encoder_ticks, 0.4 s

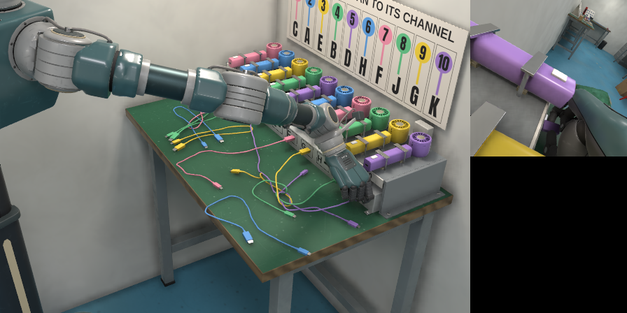R joints 70 48 -105 49 -123 71 -47, 571 -554 25, 16 -11 -98, -35 -94 4, 1, tips 12 36 105, 19 59 107, 7 45 62, -11 44 56, -22 42 51. Torso joints 759. Base. Camera -484 -1045 892, 64 54 -55, 65 -76 0
2848,2594,848,2600,648,2855,1512,1,12,36,105,19,59,107,7,45,62,-11,44,56,-22,42,51,759,0,0,2048

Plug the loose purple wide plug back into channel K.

2849,2587,850,2591,650,2853,1505,4,11,33,105,19,60,108,7,45,62,-11,44,56,-22,42,51,759,0,0,2049
